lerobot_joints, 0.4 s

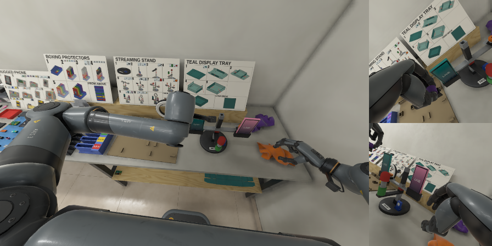R joints -32 51 24 112 117 -48 -48, 432 -402 187, 32 49 -81, 82 28 49, 37, tips 17 20 123, 26 73 124, 6 73 125, -13 40 66. L joints 62 52 -68 138 38 -97 94, 461 29 302, 1 1 -100, -100 -2 -1, 10, tips 16 -32 123, 24 -58 125, 6 -59 124, -13 -42 57. Torso joints 757. Head 6 50. Camera 126 8 708, 64 7 -77, 10 -99 0
{"right_j1.pos": -31.8, "right_j2.pos": 50.7, "right_j3.pos": 23.9, "right_j4.pos": 111.7, "right_j5.pos": 116.9, "right_j6.pos": -47.5, "right_j7.pos": -48.2, "right_grip.pos": 38, "right_thumb_x.pos": 17.0, "right_thumb_y.pos": 20.1, "right_thumb_z.pos": 123.2, "right_index_x.pos": 25.9, "right_index_y.pos": 73.3, "right_index_z.pos": 124.3, "right_middle_x.pos": 5.6, "right_middle_y.pos": 73.1, "right_middle_z.pos": 124.7, "right_ring_x.pos": -13.1, "right_ring_y.pos": 40.2, "right_ring_z.pos": 66.4, "left_j1.pos": 61.6, "left_j2.pos": 51.8, "left_j3.pos": -68.0, "left_j4.pos": 138.3, "left_j5.pos": 38.2, "left_j6.pos": -97.5, "left_j7.pos": 93.9, "left_grip.pos": 10, "left_thumb_x.pos": 16.2, "left_thumb_y.pos": -32.5, "left_thumb_z.pos": 122.8, "left_index_x.pos": 24.5, "left_index_y.pos": -58.0, "left_index_z.pos": 124.7, "left_middle_x.pos": 5.6, "left_middle_y.pos": -59.0, "left_middle_z.pos": 123.7, "left_ring_x.pos": -13.5, "left_ring_y.pos": -41.8, "left_ring_z.pos": 57.1, "t1.pos": 757.2, "pan.pos": 5.9, "tilt.pos": 50.0}

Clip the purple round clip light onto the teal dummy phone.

{"right_j1.pos": -31.9, "right_j2.pos": 50.7, "right_j3.pos": 24.0, "right_j4.pos": 111.9, "right_j5.pos": 116.9, "right_j6.pos": -47.4, "right_j7.pos": -48.1, "right_grip.pos": 38, "right_thumb_x.pos": 16.3, "right_thumb_y.pos": 19.3, "right_thumb_z.pos": 123.4, "right_index_x.pos": 25.8, "right_index_y.pos": 73.2, "right_index_z.pos": 124.3, "right_middle_x.pos": 5.6, "right_middle_y.pos": 73.9, "right_middle_z.pos": 124.7, "right_ring_x.pos": -13.2, "right_ring_y.pos": 40.0, "right_ring_z.pos": 66.2, "left_j1.pos": 70.8, "left_j2.pos": 44.7, "left_j3.pos": -65.3, "left_j4.pos": 127.6, "left_j5.pos": 43.5, "left_j6.pos": -98.5, "left_j7.pos": 90.4, "left_grip.pos": 0, "left_thumb_x.pos": 21.8, "left_thumb_y.pos": -68.1, "left_thumb_z.pos": 105.2, "left_index_x.pos": 22.5, "left_index_y.pos": -36.8, "left_index_z.pos": 115.2, "left_middle_x.pos": 5.6, "left_middle_y.pos": -42.4, "left_middle_z.pos": 114.8, "left_ring_x.pos": -13.4, "left_ring_y.pos": -42.3, "left_ring_z.pos": 56.7, "t1.pos": 756.7, "pan.pos": 5.8, "tilt.pos": 50.0}
